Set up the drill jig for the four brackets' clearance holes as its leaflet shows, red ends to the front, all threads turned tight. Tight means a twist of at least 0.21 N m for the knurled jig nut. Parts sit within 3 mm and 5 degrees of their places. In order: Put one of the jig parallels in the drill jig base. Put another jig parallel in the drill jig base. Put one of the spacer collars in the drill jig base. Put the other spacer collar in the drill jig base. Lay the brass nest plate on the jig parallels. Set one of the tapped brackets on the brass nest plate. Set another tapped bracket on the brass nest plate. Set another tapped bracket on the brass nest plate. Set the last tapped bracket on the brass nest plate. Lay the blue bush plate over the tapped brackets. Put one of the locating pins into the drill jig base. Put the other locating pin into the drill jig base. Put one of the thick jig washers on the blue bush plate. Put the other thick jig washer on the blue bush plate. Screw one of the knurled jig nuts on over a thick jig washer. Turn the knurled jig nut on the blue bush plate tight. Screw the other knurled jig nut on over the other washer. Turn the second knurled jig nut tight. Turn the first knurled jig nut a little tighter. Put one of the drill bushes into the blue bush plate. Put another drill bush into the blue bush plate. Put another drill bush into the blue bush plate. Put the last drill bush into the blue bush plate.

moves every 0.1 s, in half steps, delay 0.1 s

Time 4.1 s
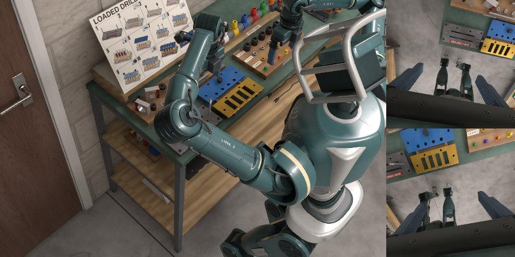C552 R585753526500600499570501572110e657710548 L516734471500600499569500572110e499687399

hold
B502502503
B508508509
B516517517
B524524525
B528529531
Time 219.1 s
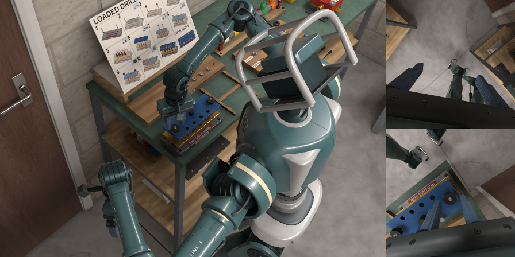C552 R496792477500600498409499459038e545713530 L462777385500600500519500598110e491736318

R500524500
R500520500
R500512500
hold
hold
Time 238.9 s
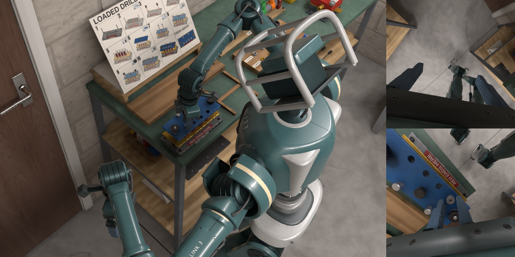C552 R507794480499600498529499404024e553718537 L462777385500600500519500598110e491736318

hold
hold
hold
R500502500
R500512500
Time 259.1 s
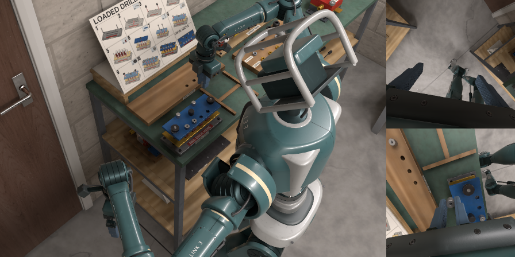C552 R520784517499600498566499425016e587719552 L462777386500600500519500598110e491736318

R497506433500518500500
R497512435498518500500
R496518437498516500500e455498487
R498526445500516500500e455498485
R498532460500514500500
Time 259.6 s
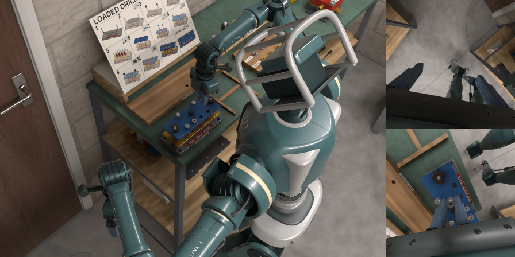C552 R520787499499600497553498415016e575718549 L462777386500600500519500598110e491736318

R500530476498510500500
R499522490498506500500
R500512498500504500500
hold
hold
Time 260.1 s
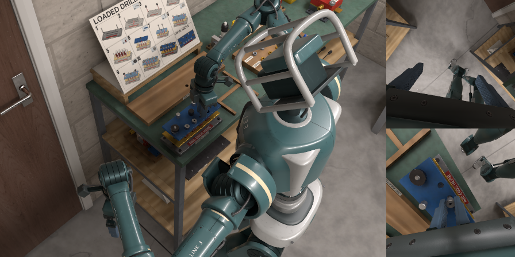C552 R520794492500600497545497411016e570720547 L462777386500600500519500598110e491736318

hold
R498500502
R498504502
R498508500
R500510500
R500510500
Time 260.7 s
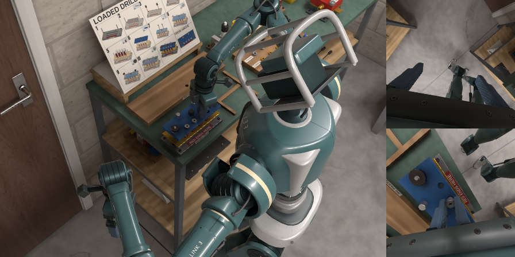C552 R519795493500600497545497411016e569721547 L462777386500600500519500598110e491736318

R500510500
R500508500
R500508498
R500512498
R502516500500500500500
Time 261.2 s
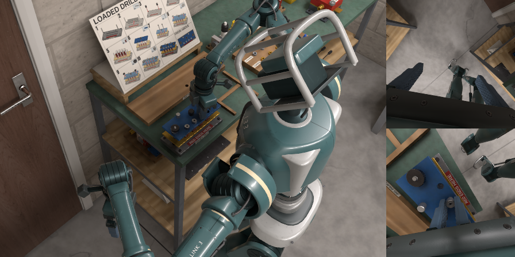C552 R519796493499600497545498411016e569722547 L462777385500600500519500598110e491736318

R502516500
R500500500
hold
hold
hold
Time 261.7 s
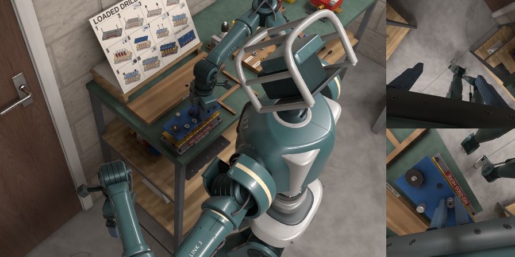C552 R519797492499600497545498411016e569722547 L462778386500600500519500598110e491736318

hold
hold
R502498500500500500510
R502498500500500500507
hold
hold
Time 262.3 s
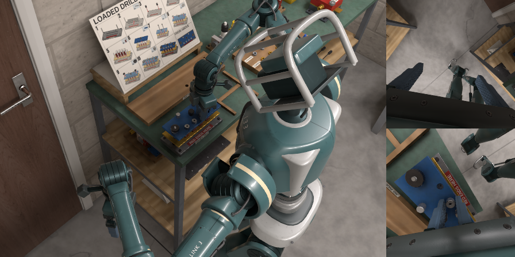C552 R519797492499600497545498411023e569722547 L462777386500600500519500598110e491736318

R500494500
R500480500
R500476500
R500486500
hold
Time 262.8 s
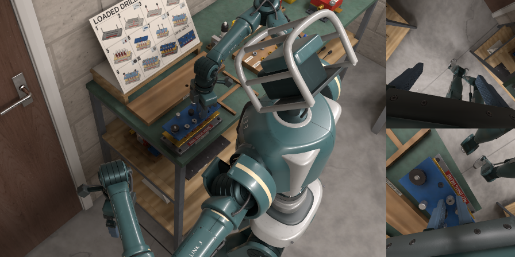C552 R519794492499600497545498411023e570720547 L462777385500600500519500598110e491736318

R500500500
R500500500500500500476
hold
hold
hold
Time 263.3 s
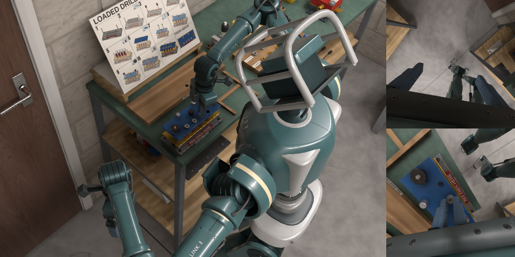C552 R519793492499600497545498411007e570720547 L462777385500600500519500598110e491736318

hold
hold
R500506500
R500514500
R500516500
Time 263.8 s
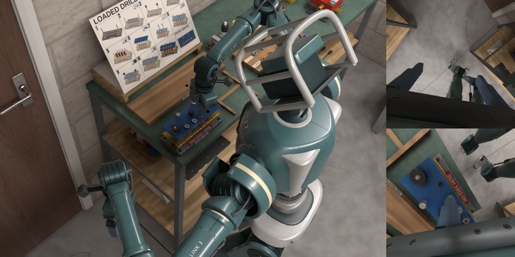C552 R519794492499600497545498411000e570721548 L462777385500600500519500598110e491736318

R500512500
hold
hold
R500514500
R500518500
R500522500
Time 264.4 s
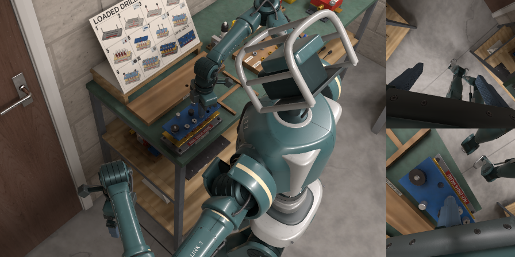C552 R519794492499600497545498411000e569721548 L462777385500600500519500598110e491736318

R500526500
R500530498
R500532498
R500536498
R500538498
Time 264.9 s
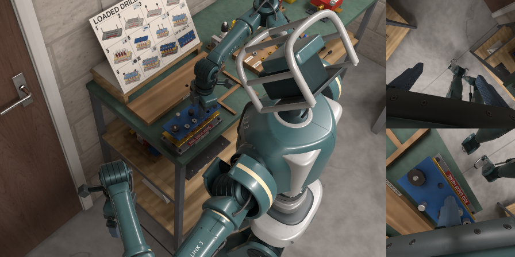C552 R519796492499600498545499411000e569722547 L462777385500600500519500598110e491736318

R498502502500500500500
R498502500498500500500
hold
R502502498
hold
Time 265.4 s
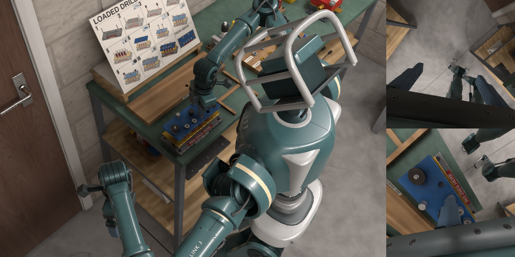C552 R519795493499600498545499411000e569722547 L462777385500600500519500598110e491736318

hold
R504484500
R505464507
R506456537
R509462569500500498530
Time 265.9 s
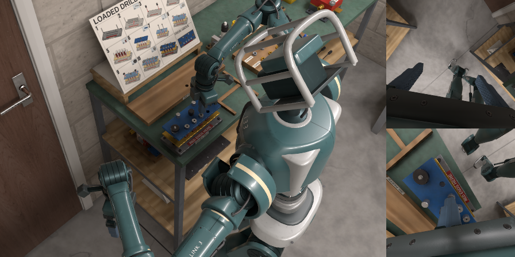C552 R520791494499600498545498411000e571720548 L462777385500600500519500598110e491736318

R513478590
R514492596
R514498598e567506513
R514500598e557504508
R514500598
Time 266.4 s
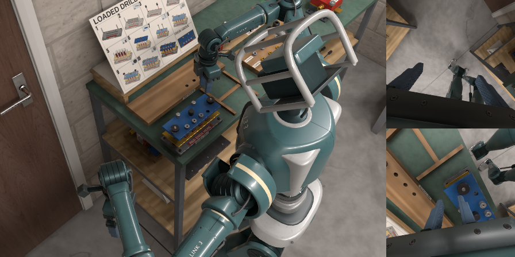C552 R522786519499600497545498411030e588720553 L462777386500600500519500598110e491736318

R514502598
R512504598
R512506596500500498500
R514512598
R513520594
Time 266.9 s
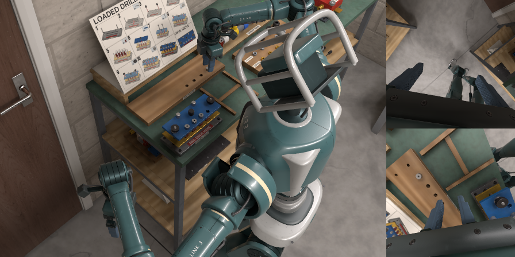C552 R526787546500600497545498411030e600723554 L462777385500600500519500598110e491736318

R511534590
R510548581e494512501
R508558561
R504562539
R502554520502500500500
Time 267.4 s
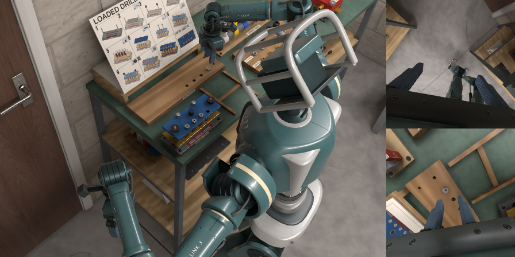C552 R528799567500600498545498411030e600727554 L462777386500600500519500598110e491736318

R501536508
R500516500
hold
R498500500
hold
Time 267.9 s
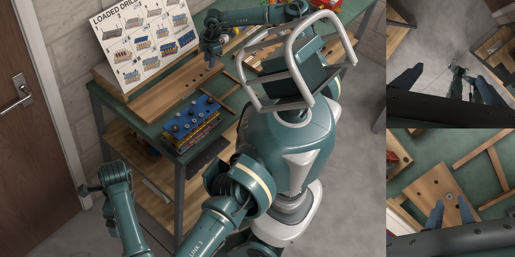C552 R528806569500600498545498411030e599730554 L462777385500600500519500598110e491736318

R498502500
R498512500
R498524502502500500500
R498534504
R498538502502500500500
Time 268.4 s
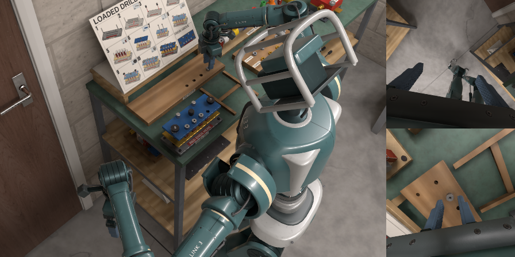C552 R528810569500600499545499411030e598731554 L462777385500600500519500598110e491736318

R498530502
R500518500
hold
R500502500
R500500500500500500479
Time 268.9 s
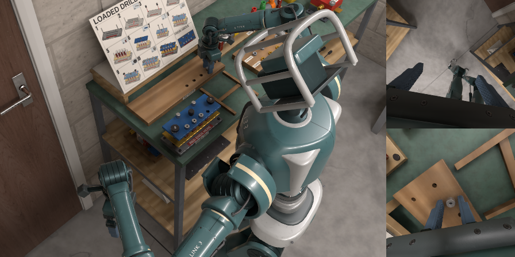C552 R528815569500600500545500411030e596734554 L462777386500600500519500598110e491736318

hold
hold
hold
hold
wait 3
R500486500
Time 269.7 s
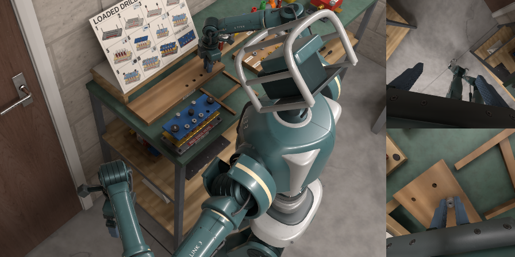C552 R527815569500600500545500411016e596734554 L462777386500600500519500598110e491736318

R500472500
R500454498
R501442494
R499434488e512474499
R500434480e510474499
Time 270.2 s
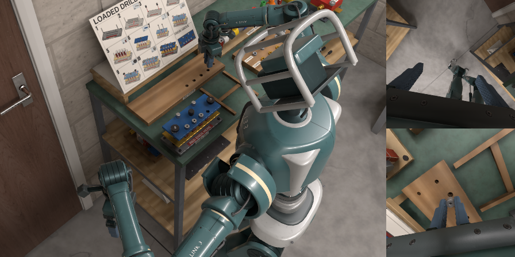C552 R528806569500600500545500411016e599731554 L462777386500600500519500598110e491736318

R499440472e514474497
R498446464
R497452453
R498460445
R496470439
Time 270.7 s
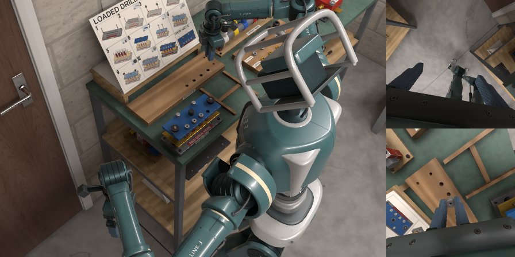C552 R527790560500600500545500411016e602724554 L462777386500600500519500598110e491736318

R497478435
R497486433
R497490433
R495494433
R495498433
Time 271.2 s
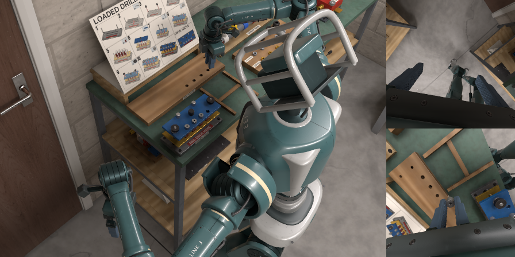C552 R527784542500600500545500411016e601722554 L462777386500600500519500598110e491736318

R495500431e476486498
R495500431
R495500431
R495502433
R495506431
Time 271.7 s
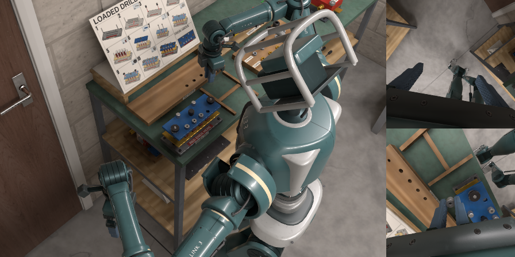C552 R526784524500600500545500411016e594720553 L462777385500600500519500598110e491736318

R497508431
R497512433
R496518437498500500500
R495526447
R496532459
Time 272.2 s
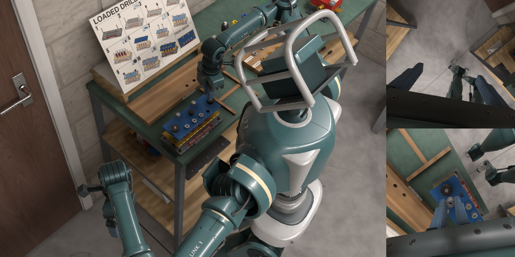C552 R525787505500600499545499411016e583719552 L462777385500600500519500598110e491736318

R498530476
R499522490e490502499
R500512498
R500502500
hold
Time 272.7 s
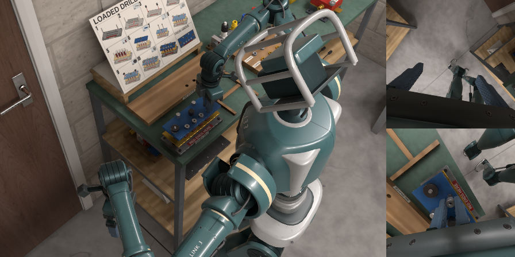C552 R525793499500600498545498411016e578721550 L462777386500600500519500598110e491736318

hold
R500500500
R498504500
R496508500502500498500
R498510500
R500510500
R500510500
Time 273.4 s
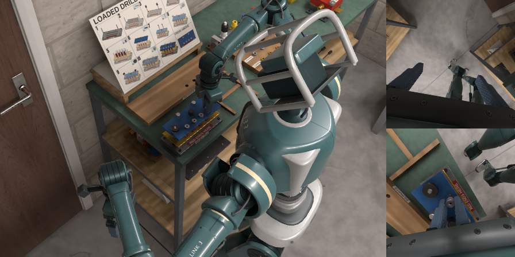C552 R524795499501600499545499411016e576722550 L462777385500600500519500598110e491736318

R500510500
R500510500
R500514500
R500500500
hold
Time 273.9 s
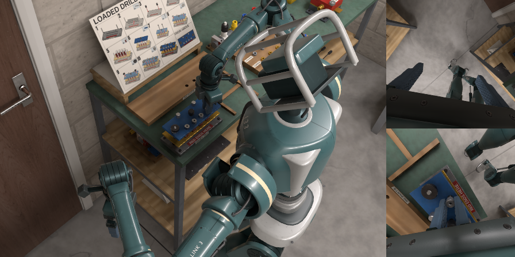C552 R524796499501600500545499411016e576722550 L462777385500600500519500598110e491736318

hold
R500500500
hold
hold
R500500500500500500510
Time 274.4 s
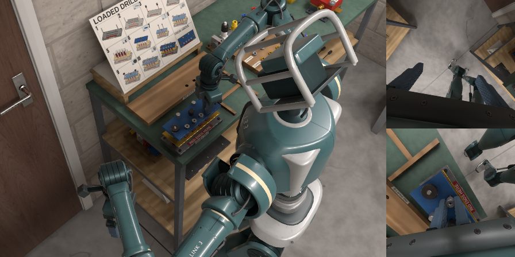C552 R524796499501600499545499411016e576722550 L462777385500600500519500598110e491736318

R500500500500500500507
hold
hold
hold
R504492500
R506482503
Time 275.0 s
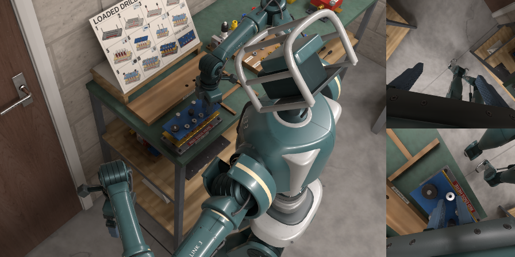C552 R524796499501600499545499411023e576722550 L462777386500600500519500598110e491736318

R506482503
hold
hold
R500500500500500500476
hold
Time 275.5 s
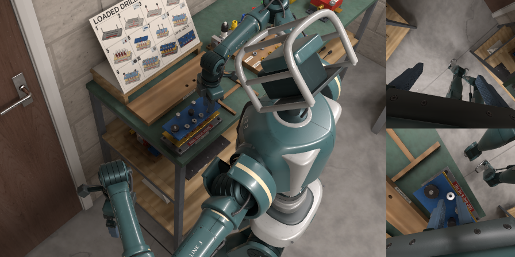C552 R525793499501600499545499411023e578721550 L462777386500600500519500598110e491736318

hold
hold
hold
hold
hold
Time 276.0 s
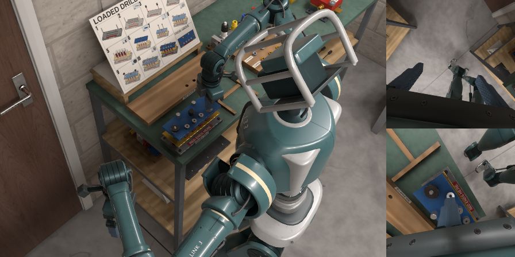C552 R525793499501600499545499411000e578721550 L462777386500600500519500598110e491736318

R498508500
R498518500
R500518500
hold
hold
R502518500
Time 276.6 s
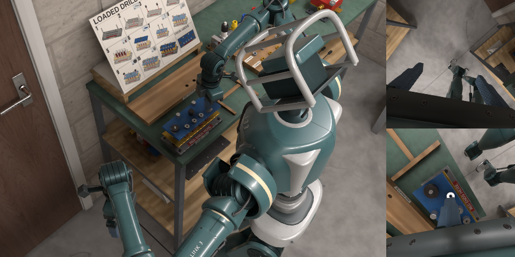C552 R525794499501600500545499411000e577721550 L462777385500600500519500598110e491736318

R502524500
R502528500
R502534500
R502538500
R498502502500500500500
R500502502498500498500
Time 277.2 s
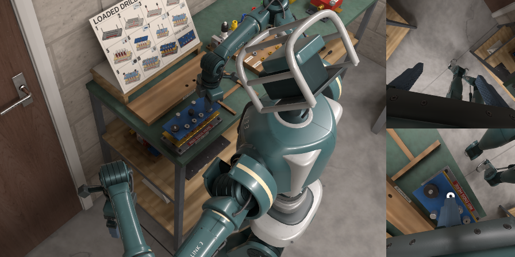C552 R525794499500600500545500411000e577722550 L462777385500600500519500598110e491736318

hold
hold
L500500500
hold
hold
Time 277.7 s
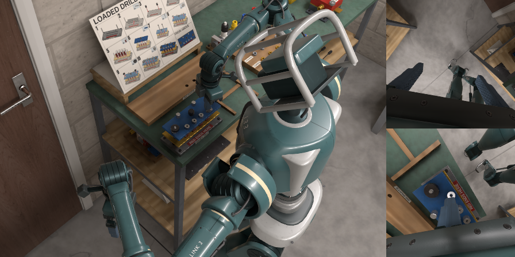C552 R525794499501600499545499411000e577722550 L462777385500600500519500598110e491736318

R504500500
R504496500
R504492498
R504492498500500500530
R504496500
R502498500
